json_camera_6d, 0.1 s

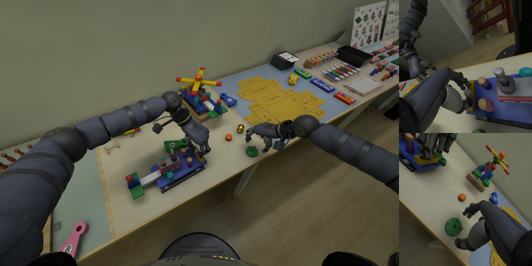R 242 49 689, 0 62 78, -67 -58 46, 62, tips 15 8 124, 24 85 126, 6 85 126, -10 41 66, -21 40 59. L -10 70 651, 2 64 77, -85 -39 35, 28, tips 15 -26 124, 24 -68 125, 6 -68 125, -10 -42 60, -22 -40 55. Base. Head 0 52. Camera 622, 0 -62 -78
{"right": {"position": [0.242, 0.049, 0.689], "rotation": [-0.740, 0.527, -0.417, -0.672, -0.579, 0.462], "gripper": 0.062, "thumb": [0.015, 0.008, 0.124], "index": [0.024, 0.085, 0.126], "middle": [0.006, 0.085, 0.126], "ring": [-0.010, 0.041, 0.066], "little": [-0.021, 0.040, 0.059]}, "left": {"position": [-0.010, 0.070, 0.651], "rotation": [-0.525, 0.664, -0.532, -0.851, -0.394, 0.349], "gripper": 0.028, "thumb": [0.015, -0.026, 0.124], "index": [0.024, -0.068, 0.125], "middle": [0.006, -0.068, 0.125], "ring": [-0.010, -0.042, 0.060], "little": [-0.022, -0.040, 0.055]}, "base": [0.000, 0.000, 0.000], "head": [0.000, 0.899]}

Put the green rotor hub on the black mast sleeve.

{"right": {"position": [0.243, 0.049, 0.689], "rotation": [-0.741, 0.527, -0.417, -0.672, -0.579, 0.462], "gripper": 0.063, "thumb": [0.015, 0.008, 0.125], "index": [0.024, 0.085, 0.126], "middle": [0.006, 0.086, 0.126], "ring": [-0.010, 0.041, 0.065], "little": [-0.021, 0.040, 0.060]}, "left": {"position": [-0.010, 0.068, 0.649], "rotation": [-0.525, 0.664, -0.532, -0.851, -0.393, 0.349], "gripper": 0.028, "thumb": [0.015, -0.025, 0.124], "index": [0.024, -0.068, 0.125], "middle": [0.006, -0.069, 0.125], "ring": [-0.010, -0.040, 0.064], "little": [-0.021, -0.039, 0.059]}, "base": [0.000, 0.000, 0.000], "head": [-0.002, 0.896]}
